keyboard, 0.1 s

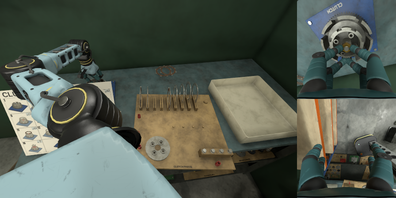R 448 371 -391, 0 100 0, -98 0 -21, 112, tips 19 -66 131, 19 66 131, -19 66 131, -19 -66 131. L -303 547 604, 4 100 8, -96 2 27, 12, tips 19 14 130, 19 -14 130, -19 -5 130, -19 5 130. Base. Head 59 49. Camera 643, 0 76 65, 100 0 0

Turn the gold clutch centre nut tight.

L> d2 s2 e10 x12
